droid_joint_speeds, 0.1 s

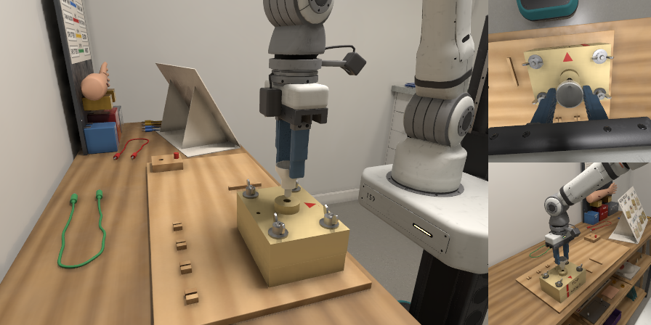R joints -16 12 113 0 55 18, 487 124 160, 0 0 -100, 3 100 0, 39. Torso joints 467. Camera 692 520 328, -30 -89 -35, -95 32 0

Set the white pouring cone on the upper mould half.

[0.02, 0.05, 0.00, 0.00, -0.05, -0.02, 0.70, 0.000]
